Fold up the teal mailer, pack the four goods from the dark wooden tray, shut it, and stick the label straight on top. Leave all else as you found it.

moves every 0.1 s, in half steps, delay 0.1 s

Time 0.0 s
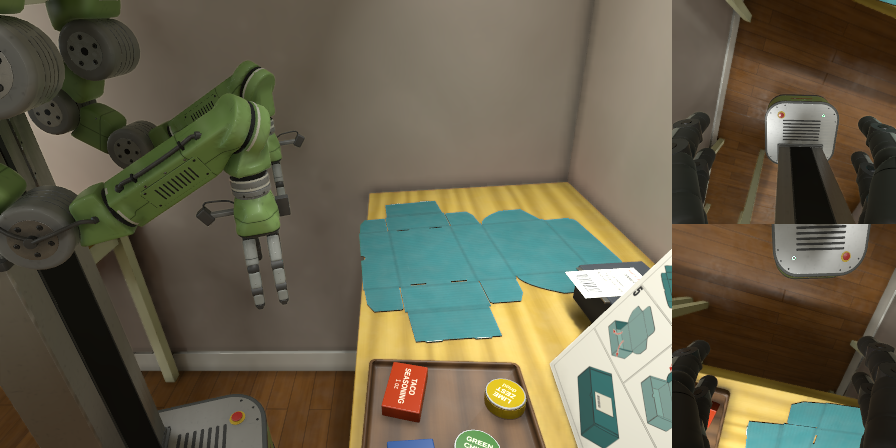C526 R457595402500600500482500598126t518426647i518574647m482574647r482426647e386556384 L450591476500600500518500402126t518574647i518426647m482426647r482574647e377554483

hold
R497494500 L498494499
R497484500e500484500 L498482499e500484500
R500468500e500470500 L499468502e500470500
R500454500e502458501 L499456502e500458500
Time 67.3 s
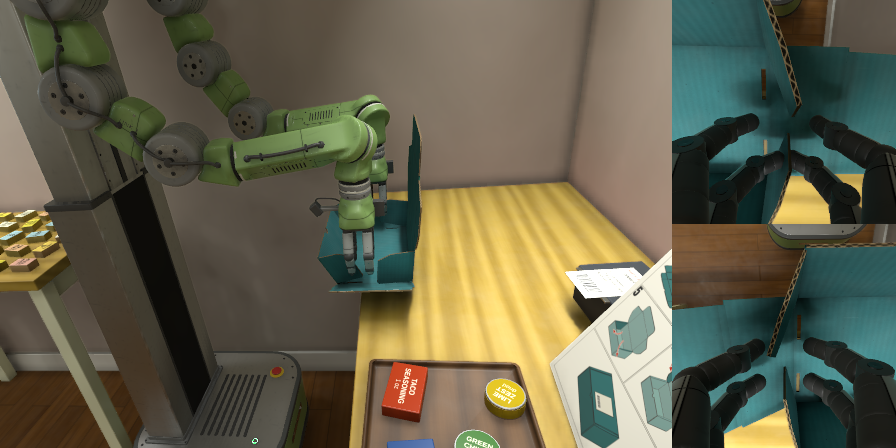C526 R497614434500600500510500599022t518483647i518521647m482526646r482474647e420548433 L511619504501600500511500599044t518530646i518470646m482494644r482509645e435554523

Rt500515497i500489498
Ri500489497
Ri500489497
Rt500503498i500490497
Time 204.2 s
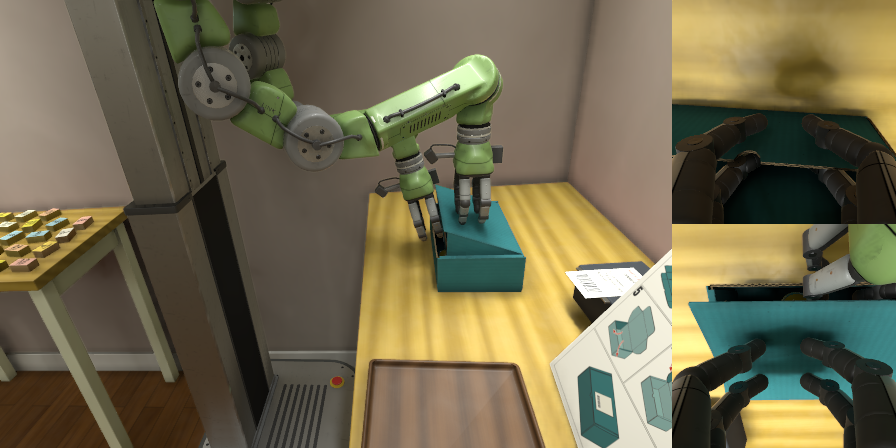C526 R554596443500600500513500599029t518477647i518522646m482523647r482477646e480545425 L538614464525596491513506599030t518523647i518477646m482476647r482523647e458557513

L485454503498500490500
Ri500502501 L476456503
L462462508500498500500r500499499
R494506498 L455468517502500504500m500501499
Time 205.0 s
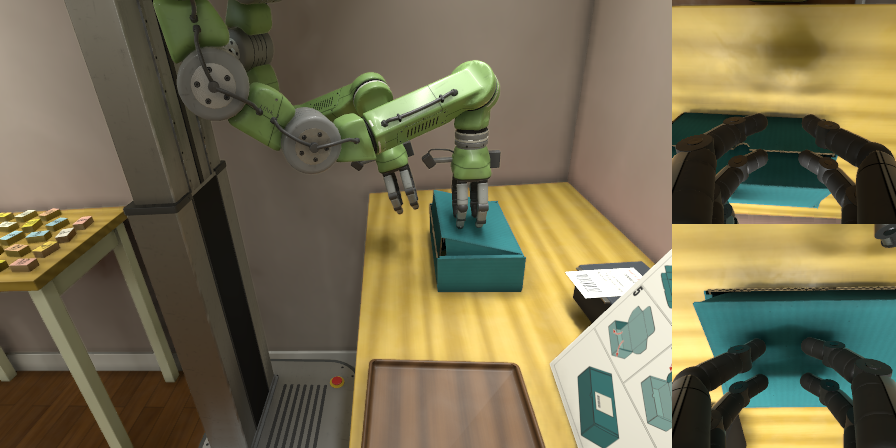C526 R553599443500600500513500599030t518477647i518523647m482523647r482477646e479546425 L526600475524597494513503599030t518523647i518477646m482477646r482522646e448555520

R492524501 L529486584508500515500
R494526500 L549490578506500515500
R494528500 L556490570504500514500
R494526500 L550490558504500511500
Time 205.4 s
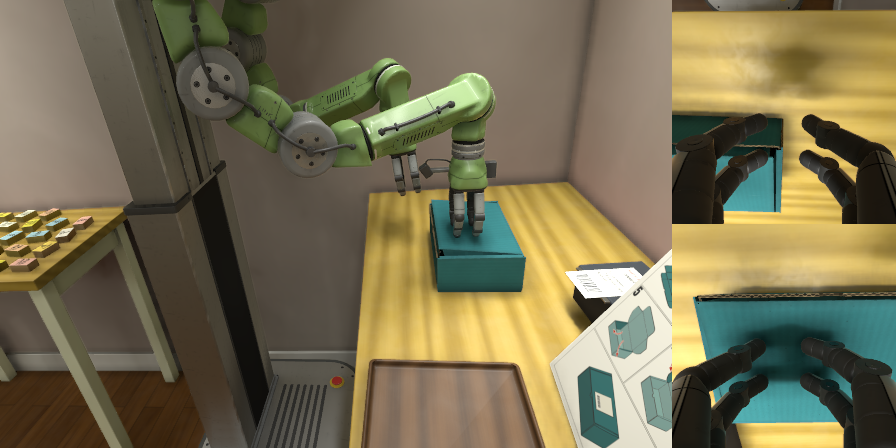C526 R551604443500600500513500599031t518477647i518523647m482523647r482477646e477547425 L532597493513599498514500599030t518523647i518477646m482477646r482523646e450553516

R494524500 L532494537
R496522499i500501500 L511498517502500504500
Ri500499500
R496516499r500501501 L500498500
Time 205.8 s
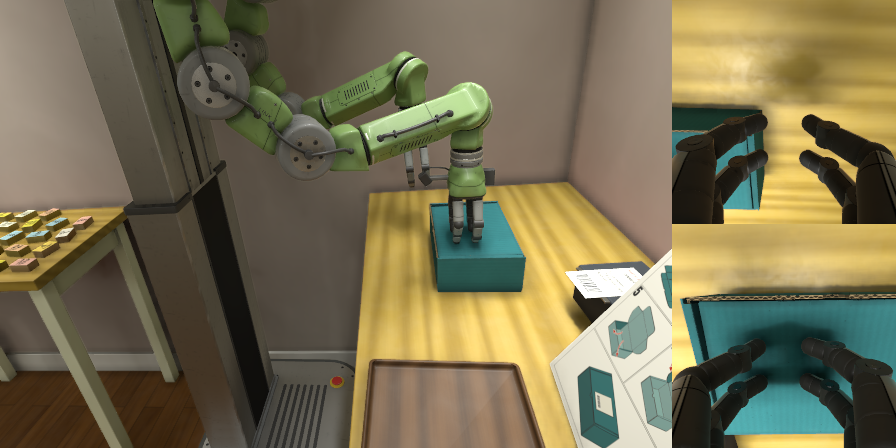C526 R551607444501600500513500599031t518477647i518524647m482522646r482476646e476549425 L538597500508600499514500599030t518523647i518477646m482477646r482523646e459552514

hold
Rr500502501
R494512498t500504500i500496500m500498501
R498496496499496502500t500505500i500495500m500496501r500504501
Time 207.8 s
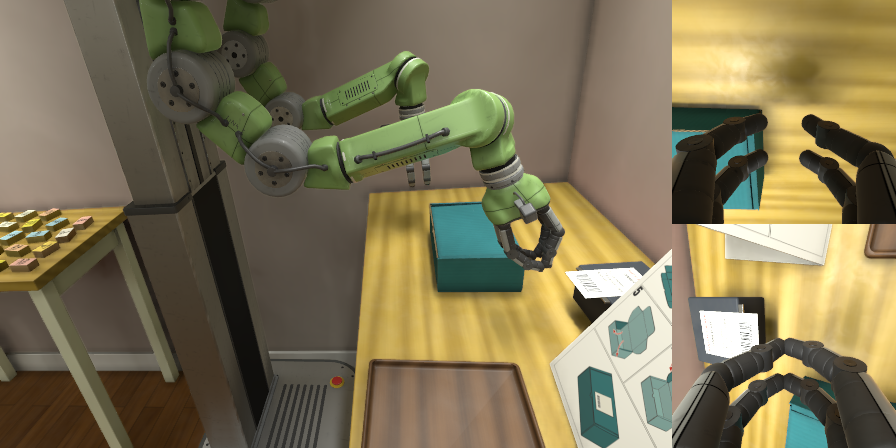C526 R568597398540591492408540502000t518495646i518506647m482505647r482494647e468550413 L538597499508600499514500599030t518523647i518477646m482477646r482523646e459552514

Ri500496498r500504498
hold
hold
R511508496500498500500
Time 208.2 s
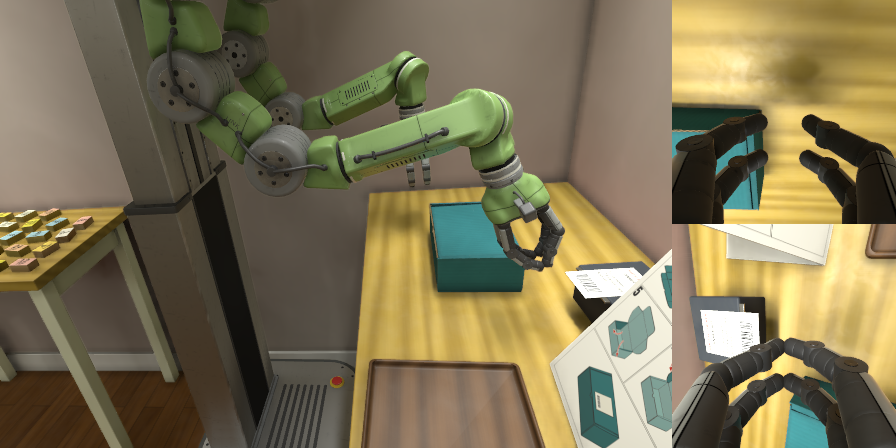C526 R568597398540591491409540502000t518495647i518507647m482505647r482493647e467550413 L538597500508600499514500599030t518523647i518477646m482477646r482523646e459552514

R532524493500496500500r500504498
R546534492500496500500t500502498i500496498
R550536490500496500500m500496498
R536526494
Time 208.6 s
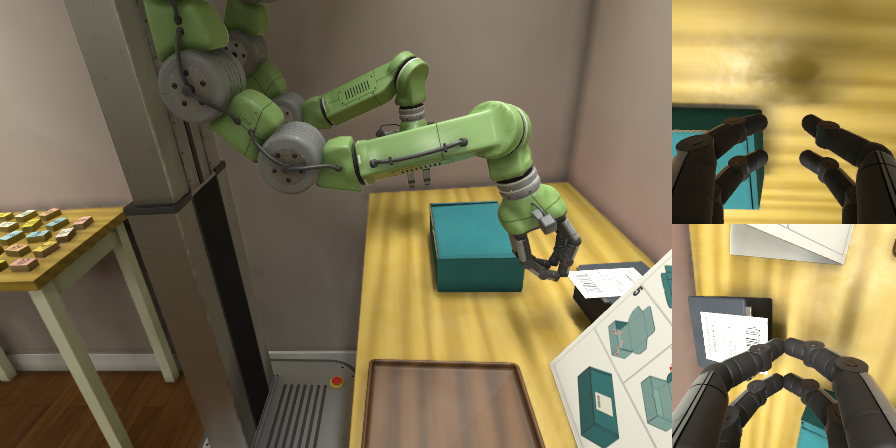C526 R576602397540591492408540499000t518494646i518507646m482505647r482493646e473549412 L538597499508600499514500599030t518523647i518477646m482477646r482523646e459552514

hold
R500498500500500497500
Rm500496498r500504498
Rt500501500i500500499m500499499r500501499
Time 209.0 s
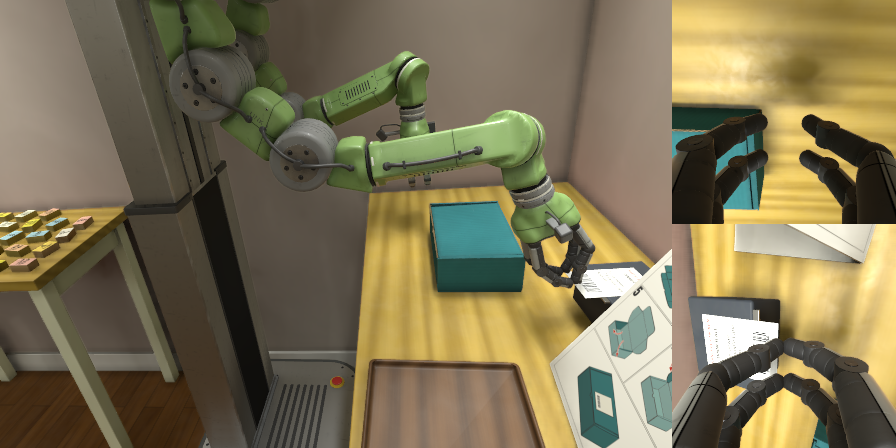C526 R580605396540591493409540499000t518494646i518507646m482506646r482493646e478548412 L538597499508600499514500599030t518523647i518477646m482477646r482523646e459552514

Rt500486500i500503501m500504500r500492499
Rt500482502r500489501
Rt500476504r500484504
Rt500476503i500501500m500501500r500485504
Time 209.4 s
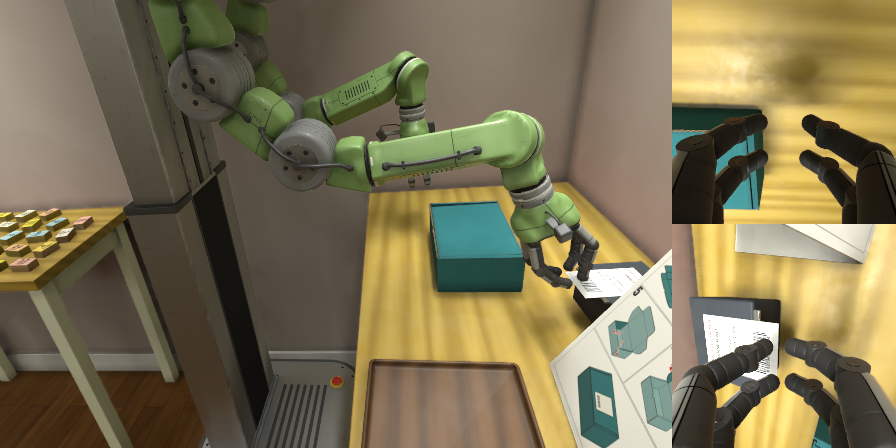C526 R580605396541591493409541499013t518480647i518509647m482509646r482486646e478548412 L538597499508600499514500599030t518523647i518477646m482477646r482523646e459552514

Rt500476501i500499500r500485503
Rt500476499r500484502
Rt500477497m500499500r500485501
Rr500486500
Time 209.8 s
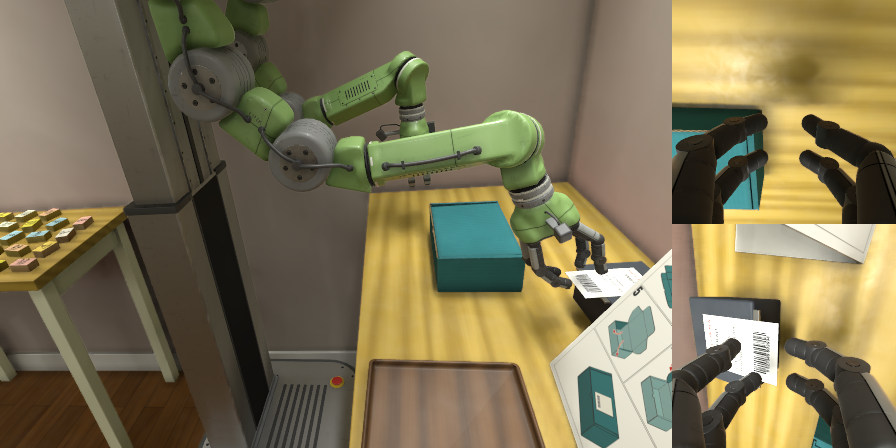C526 R580605396541591493409541499042t518450649i518509647m482509646r482467651e477548412 L538597499508600499514500599030t518523647i518477646m482477646r482523646e459552514

Rr500488499
Rr500488498
Rt500499500r500489498
Rr500489498
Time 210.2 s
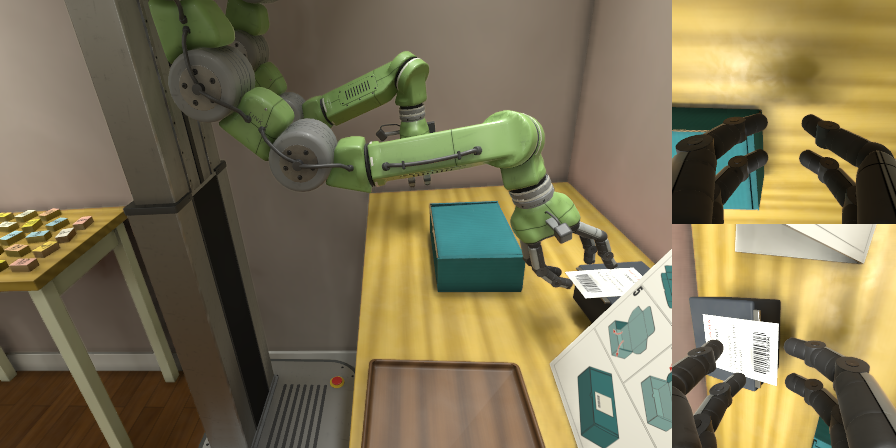C526 R580605396541591493409541499054t518438647i518508647m482508646r482452650e478548412 L538597499508600499514500599030t518523647i518477646m482477646r482523646e459552514

Rr500489497
R502510501
R506526505500504500500
R510532506
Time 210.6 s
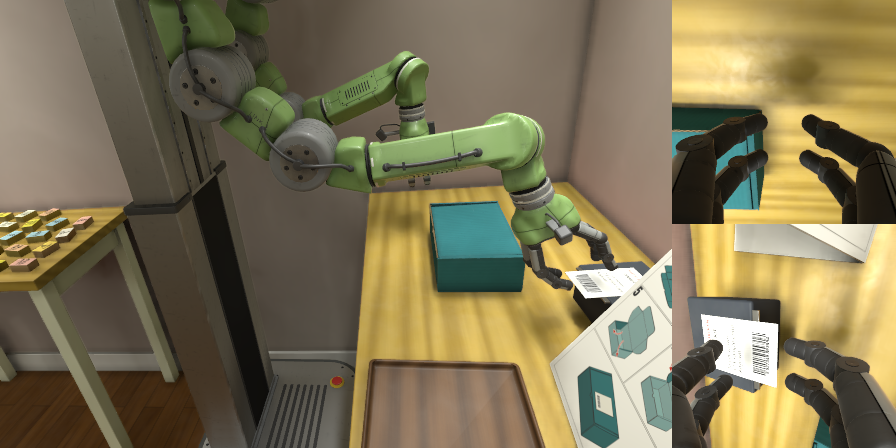C526 R580606396541591493409541499054t518438647i518508647m482508646r482441647e478548412 L538597499508600499514500599030t518523647i518477646m482477646r482523646e459552514

R513530503500504500500r500499500
R514522502
R517512501
R518500500
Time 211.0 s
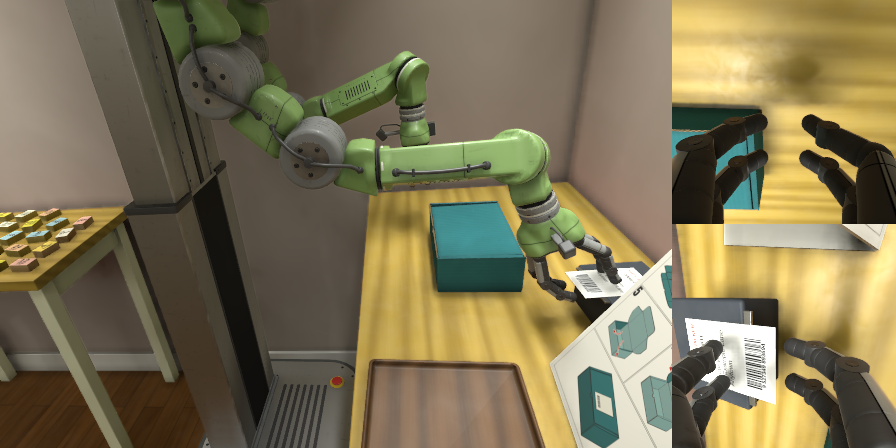C526 R584613397540591492409540501054t518438647i518508647m482508646r482439646e483547412 L538597499508600499514500599030t518523647i518477646m482477646r482523646e459552514

R516494500
R513488500
R508486499
R506486500
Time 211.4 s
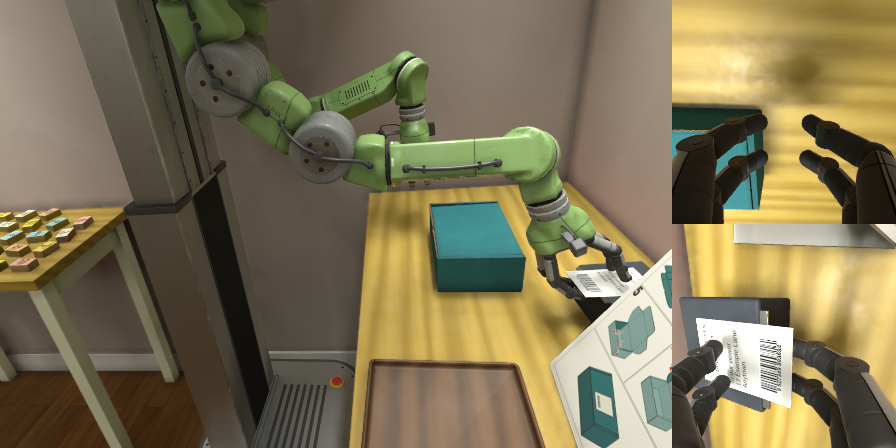C526 R587611397540591492408540501054t518438647i518508647m482508646r482439647e485546412 L538597499508600499514500599030t518523647i518477646m482477646r482523646e459552514

R503486500
R503486500
R503488500
R506488500
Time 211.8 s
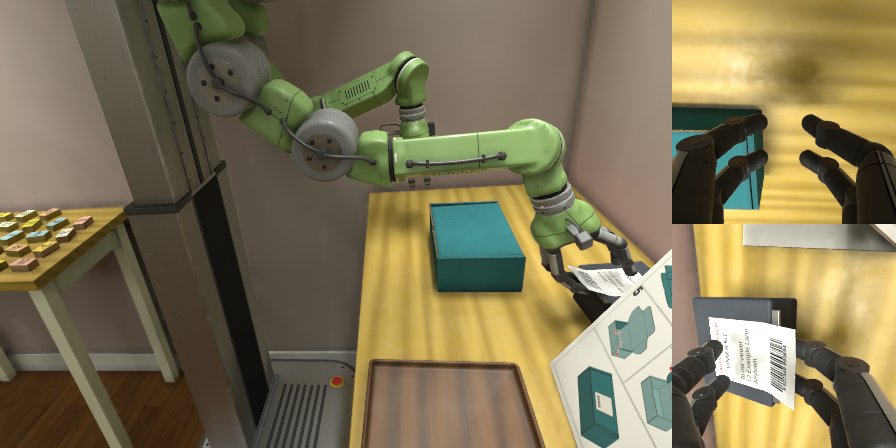C526 R588609397540591492409540501054t518438647i518508647m482508646r482439647e487545411 L538597499508600499514500599030t518523647i518477646m482477646r482523646e459552514

R506488500
R506488500
R506490500
R504492501
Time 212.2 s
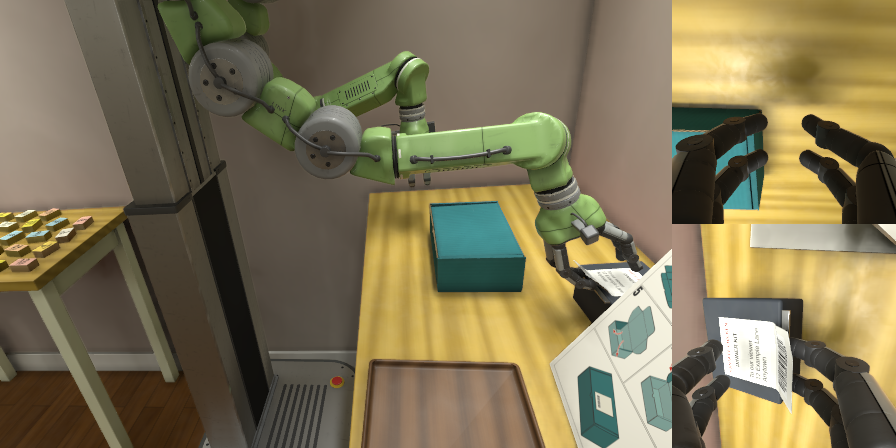C526 R590606397540591492409540501054t518438647i518508647m482508646r482439647e488544411 L538597499508600499514500599030t518523647i518477646m482477646r482523646e459552514

hold
hold
Rt500502500r500502500
Rt500524501r500515502
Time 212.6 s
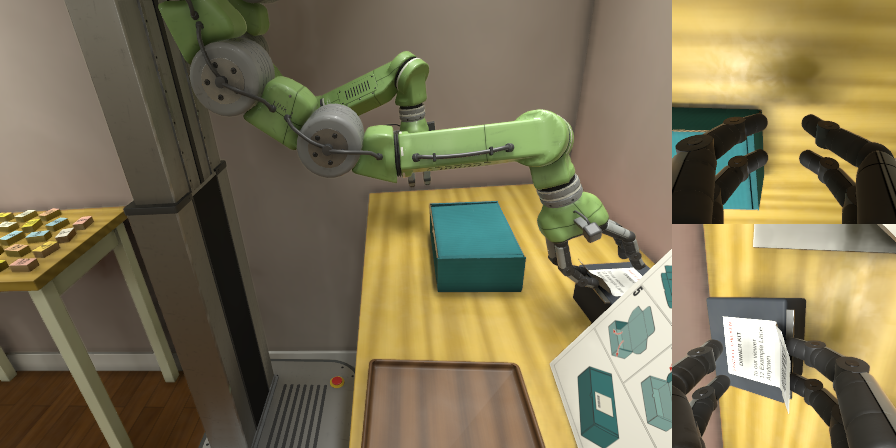C526 R591606397540591492409540501054t518438647i518508647m482508646r482439647e489543411 L538597499508600499514500599030t518523647i518477646m482477646r482523646e459552514

Rt500527502
Rt500526500r500515501
Rt500521499r500515500
Rt500519499r500515500
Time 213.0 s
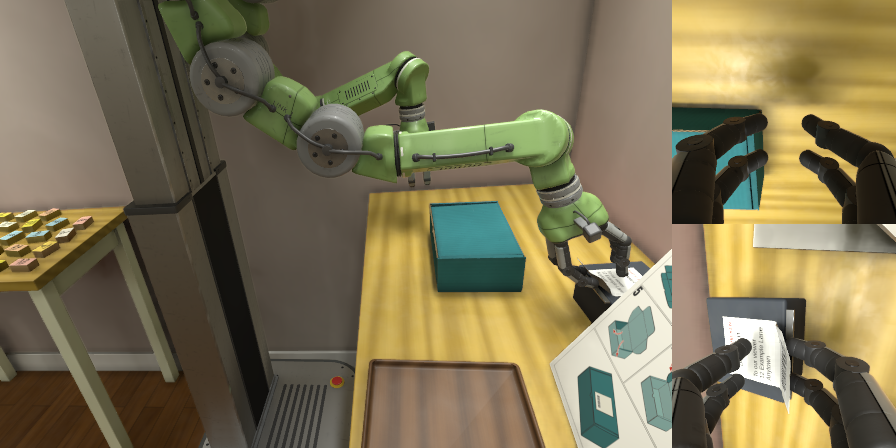C526 R591606397540591492409540501026t518466648i518508647m482508646r482455648e489543411 L538597499508600499514500599030t518523647i518477646m482477646r482523646e459552514

Rt500517499r500514499
Rt500517498r500513499
Rt500516497r500512499
Rr500511499
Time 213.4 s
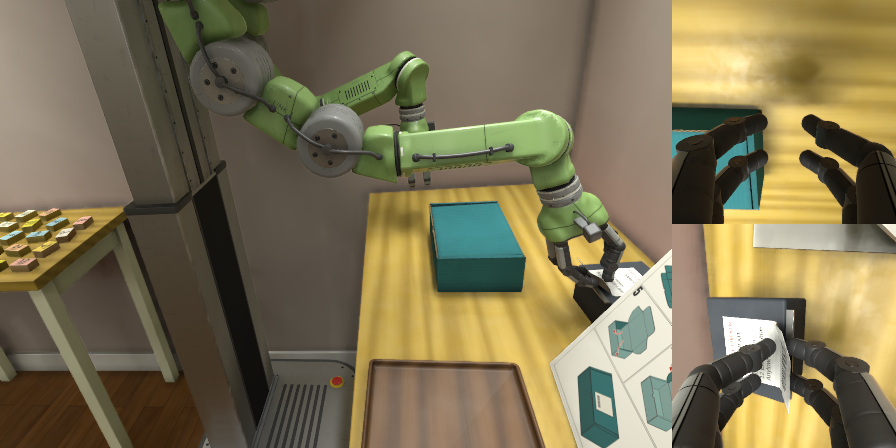C526 R591606397540591492409540501004t518489646i518508647m482508646r482471647e489543411 L538597499508600499514500599030t518523647i518477646m482477646r482523646e459552514

Rt500506498r500511499
Rt500506497i500499499r500511498
Rt500508495i500497498r500510498
R500496500t500509495i500496498r500510498
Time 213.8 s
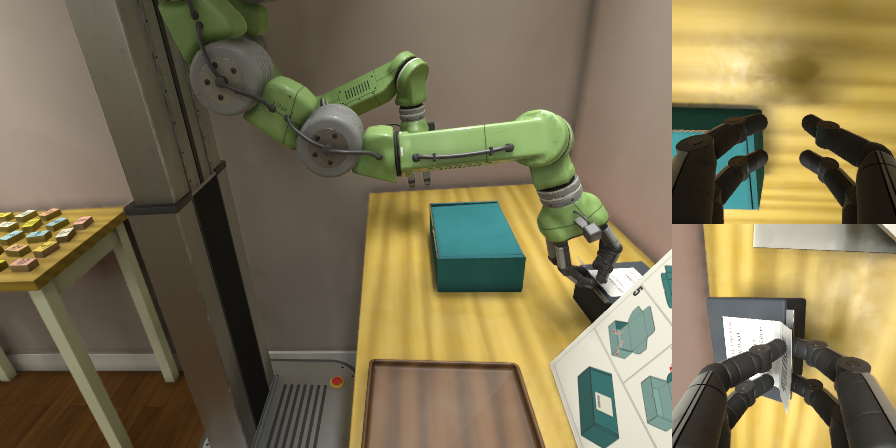C526 R591606397540591492409540501000t518496645i518510647m482508646r482484646e489543411 L538597499508600499514500599030t518523647i518477646m482477646r482523646e459552514

R503486500t500509495i500494497r500510498
R506478500t500508497i500491497r500509498
R508474499t500507498i500489497
R510472501t500505498i500490497m500499500r500506498
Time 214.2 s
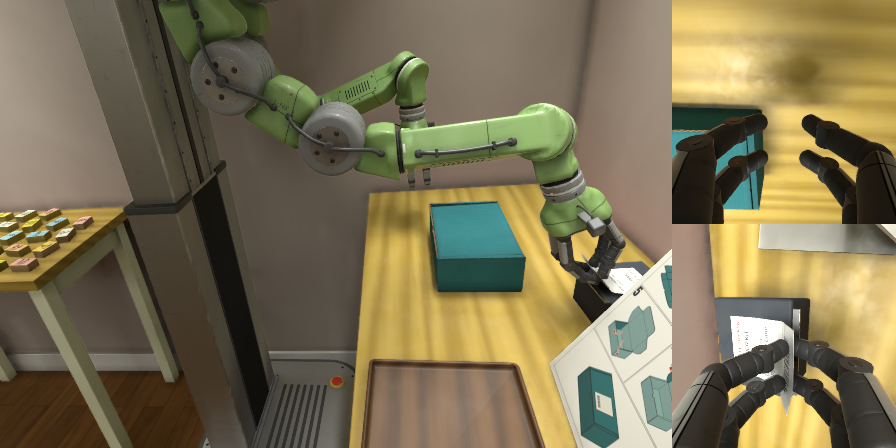C526 R592603397540591492409540501000t518498644i518511647m482509647r482494644e490542411 L538597499508600499514500599030t518523647i518477646m482477646r482523646e459552514

R513466500t500504499i500490497m500498500r500508497
R513462500t500502499i500489496m500496500r500509496
R511454499
R508446499
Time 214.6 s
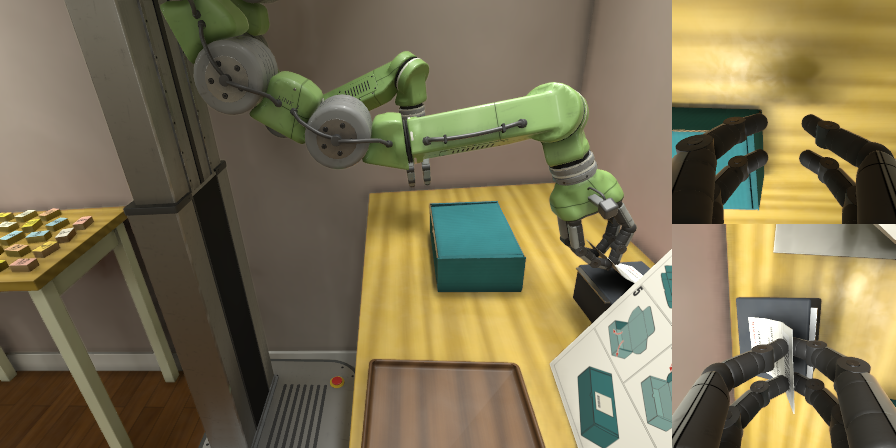C526 R595596397540591492408540501000t518497645i518509647m482510648r482498643e492540411 L538597499508600499514500599030t518523647i518477646m482477646r482523646e459552514

R503436500t500501498i500499499m500497498r500500499
R497436500t500502497i500498498m500496497
R497458500t500503496
R497486500t500504497i500496498m500495497r500503499
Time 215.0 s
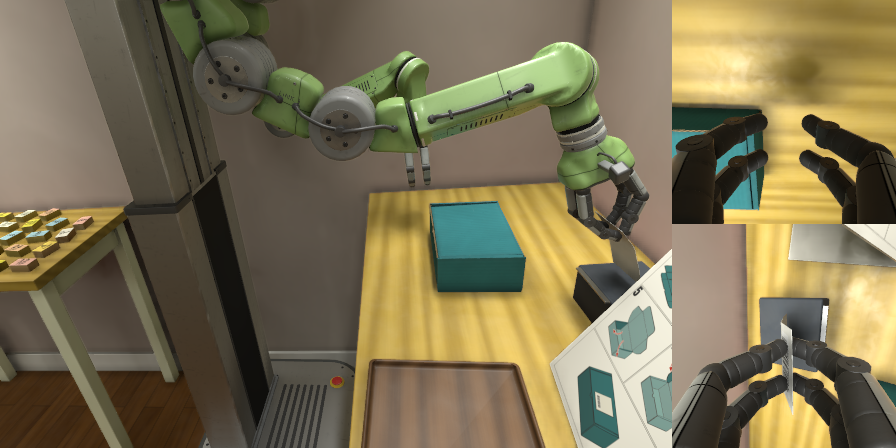C526 R596583396541591492409541501000t518496644i518509647m482509647r482496643e494537411 L538597499508600499514500599030t518523647i518477646m482477646r482523646e459552514

Ri500495498r500505498
Rt500505500i500494499m500495498r500506498
R492498504501500498500 L503500497
R461500527501504493500 L523500482
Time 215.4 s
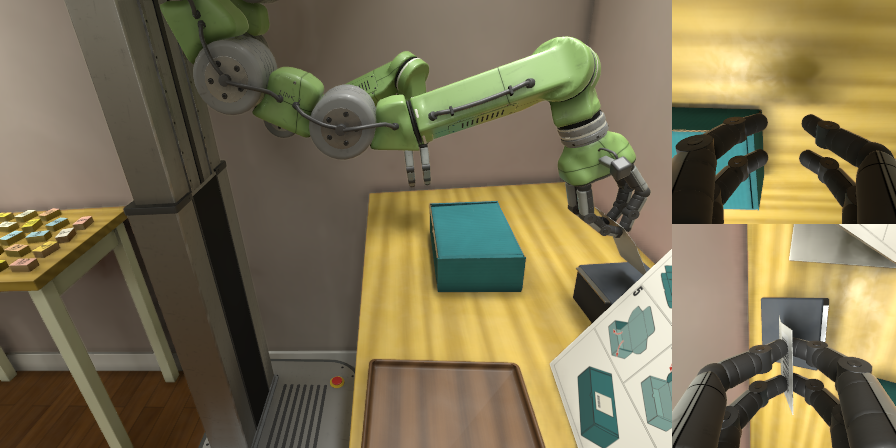C526 R596583396540591492409541501000t518497644i518510647m482509646r482496643e494536411 L538597499508600499514500599030t518523647i518477646m482477646r482523646e459552514

R427502553500506487500 L542498465500500503500
R409502565501508483500 L552496460500500506500
R408502566501508483500 L554496457
R409502565503508484500 L554498457500500503500
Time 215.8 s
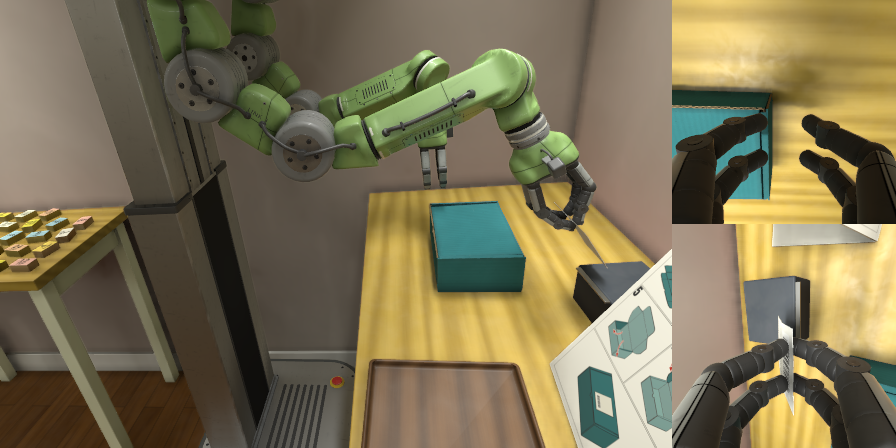C526 R581583407549587490413550506000t518497645i518510648m482509646r482497643e478545415 L548597492505600500514500599030t518523647i518477646m482477646r482523646e469551511

R409504565503510484500 L554498457502500504500
R409504565502510486500 L556498458499500504500
R412504567502508486500 L553498458499500504500
R426506569502506486500 L548500462
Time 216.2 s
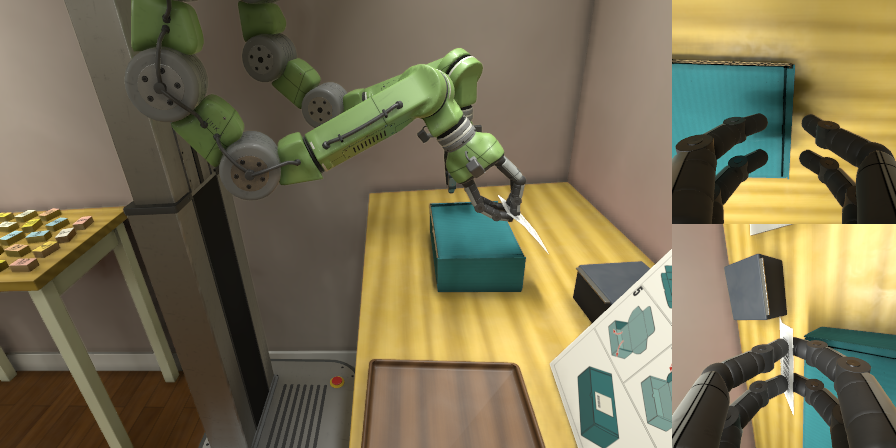C526 R562583421558581487420559512000t518497645i518510648m482509646r482497643e454552418 L560597483502600500514500599030t518523647i518477646m482477646r482523646e484548506

R445512574500504487500 L541500467500500500500
R476516579499502489500 L530504473
R500520581499500492500 L522506480
R511520583501500493500 L517508483
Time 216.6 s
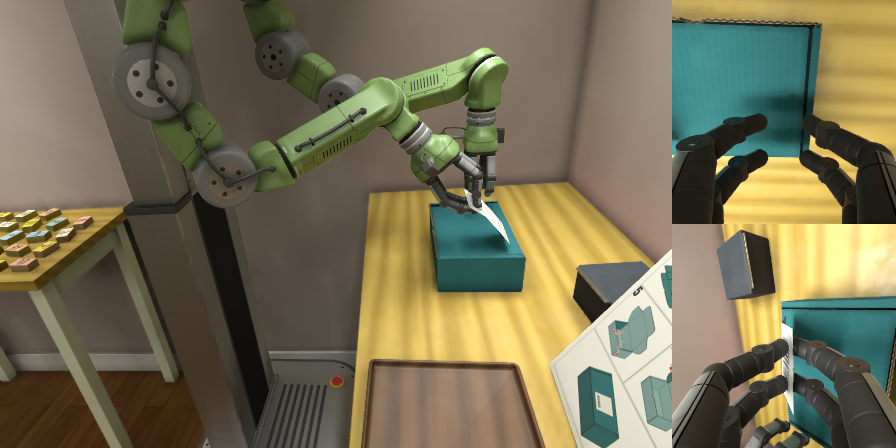C526 R553586437565575485426566514000t518497645i518510648m482509646r482497643e443554416 L568598476500600501514499599030t518523647i518477646m482477646r482523646e495544501

R511522580500500494500 L514508486
R504526564500500494500 L509506489
R494530542 L505504494
R485534521500498497500
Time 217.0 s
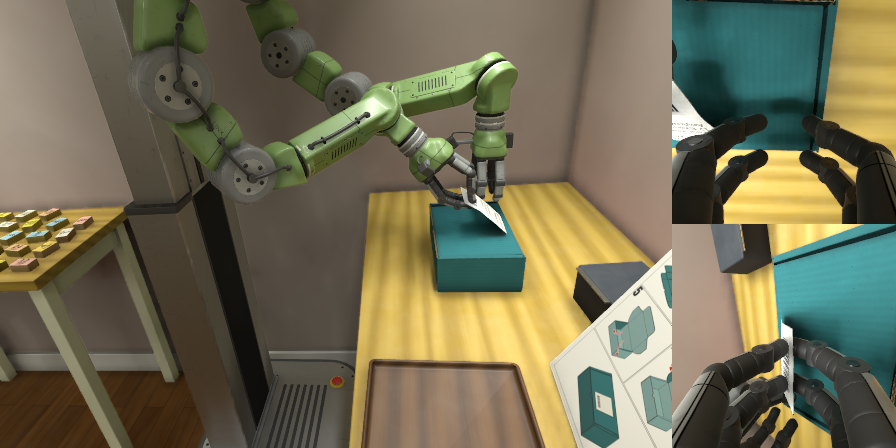C526 R555593453568572484429569514000t518497645i518510648m482509646r482497643e449555420 L572600473500600500514499599030t518523647i518477646m482477646r482523646e499542499

R481536507500498497500 L498498499500500500500
R480536502
R485532503
R486530504502500501500
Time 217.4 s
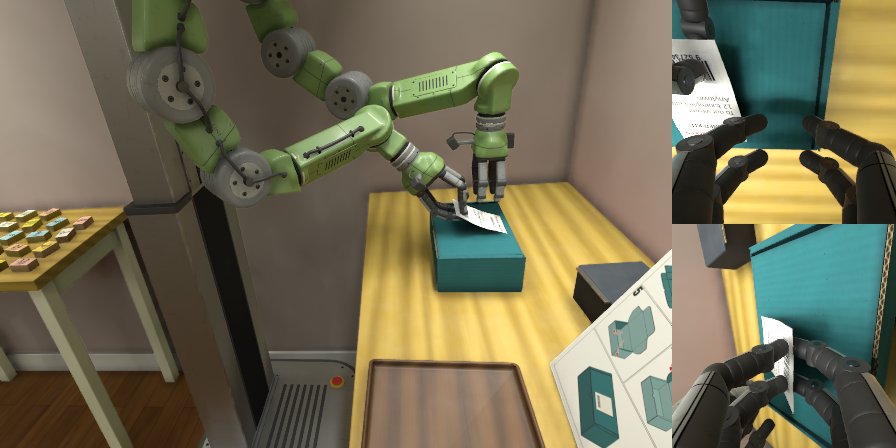C526 R552600454569571484430570514000t518497645i518510648m482509646r482497643e447556419 L572599473500600501514499599030t518523647i518477646m482477646r482523646e499542499

R487526503
R492516501 L497498500
hold
R497498500
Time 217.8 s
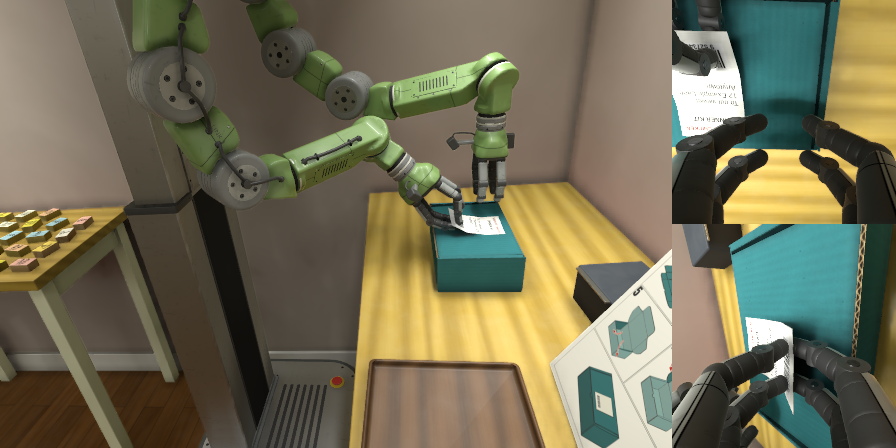C526 R550604455568572485430570514000t518497645i518510648m482509646r482497643e445556418 L572600473500600500514499599030t518523647i518477646m482477646r482523646e499542499

hold
hold
hold
hold
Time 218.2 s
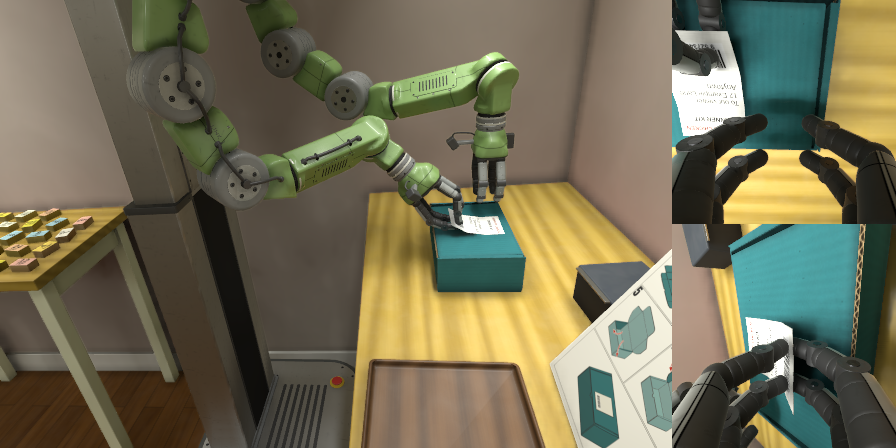C526 R550604455568572485430570514000t518497645i518510648m482509646r482497643e445556418 L572600473500600500514499599030t518523647i518477646m482477646r482523646e499542499

L497498500
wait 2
L497498500
hold
L495502491502500501500
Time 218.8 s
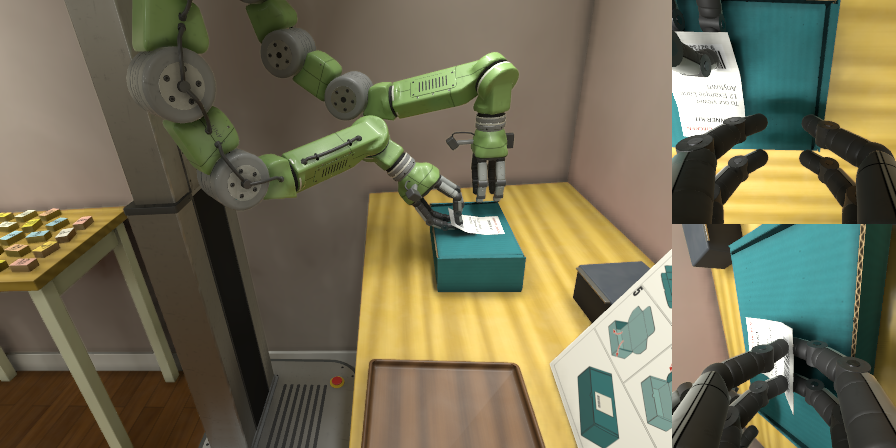C526 R550604455568572485430570514000t518497645i518510648m482509646r482497643e445556418 L571599473500600501514499599030t518523647i518477646m482477646r482523646e499542499

L489512470507500504500
L485520462510500503500
L490522465506500502500
L492520478
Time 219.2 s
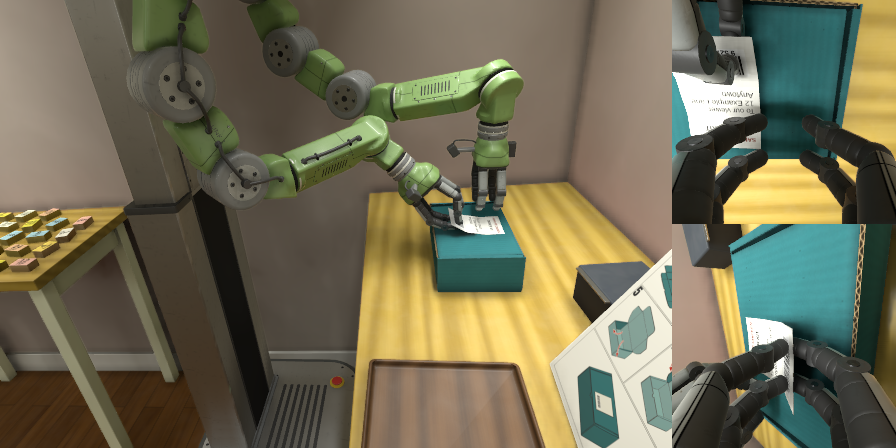C526 R550604455568572485430570514000t518497645i518510648m482509646r482497643e445556418 L570603467498600505514495599030t518523647i518477646m482477646r482523646e500541495

L495518491500500500500
L493518499
L494518500
L493518502m500499501
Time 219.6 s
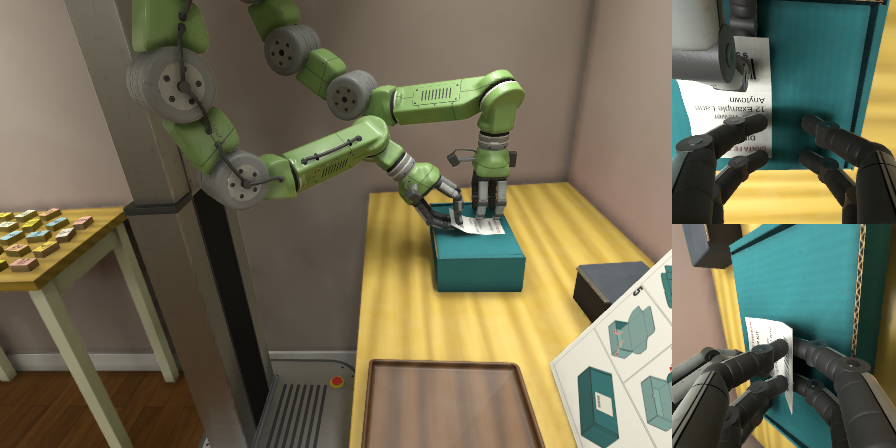C526 R550604455568572485430570514000t518497645i518510648m482509647r482496644e445556418 L569606465498600505514495599029t518523647i518478646m482478645r482523646e500541494

Lm500498502
Li500497502m500496503
hold
Li500496502m500494503
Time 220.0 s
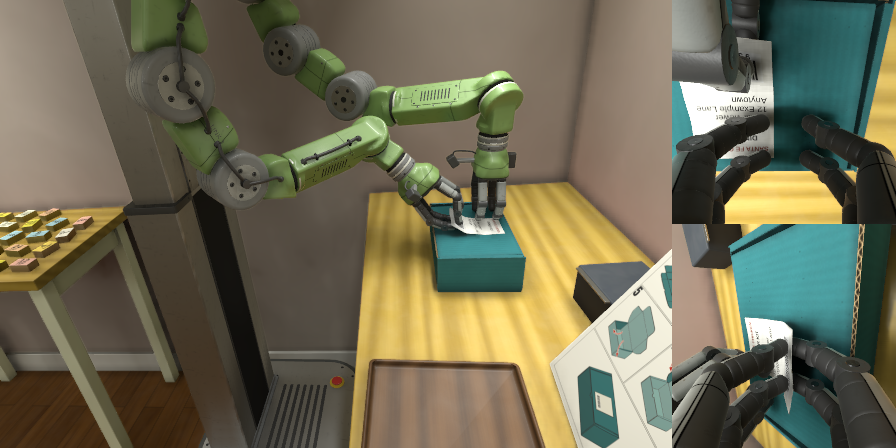C526 R550604455568572485430570514000t518497645i518510648m482510647r482497644e446556418 L569607464498600505514496599027t518523647i518479645m482480645r482523646e500541494

Rt500488501i500499500m500499500r500492501 Li500495502m500494503
Rt500490499i500499500m500499500r500493500 Lm500493503
Rt500491498i500501500m500501500r500494499 Li500495503m500492504
Rt500488499i500501500m500500499r500492500 Li500494503
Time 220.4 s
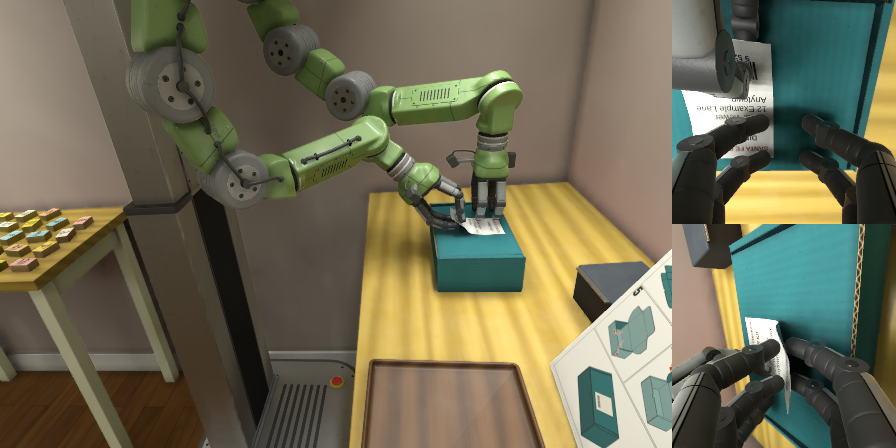C526 R550604455568572485430570514004t518488645i518509648m482510647r482491644e446556418 L569607464498600504514496599028t518523647i518479646m482480645r482523646e500542494

Rt500483502r500490502 Lm500491504
Rt500485503m500498498r500488503
Rm500496498r500488502 Li500493502m500490504
Rm500495498r500489501
